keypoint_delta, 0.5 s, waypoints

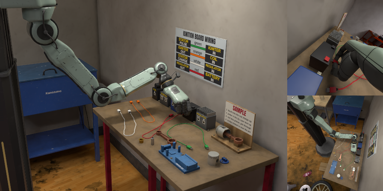R 203 703 1615, 18 98 4, 50 -6 -86, 0, tips 22 42 128, 25 68 130, 8 54 76, -13 51 67. Base. Camera 734, 0 35 94, 100 0 0

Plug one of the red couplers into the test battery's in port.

R491499495502500497498500505t504521489i504481487m500500500r500500500 B500500500
